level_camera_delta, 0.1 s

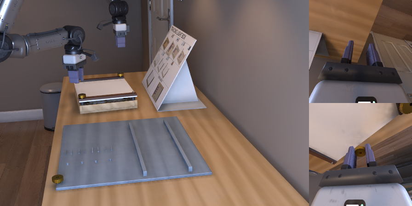R -321 416 1604, 0 100 0, -29 0 -96, 26. L -178 362 2056, 0 100 0, -23 0 97, 36. Base. Camera 521, -1 31 95, 100 3 0

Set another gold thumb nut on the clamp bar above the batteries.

R489500554500492500474 L500500500
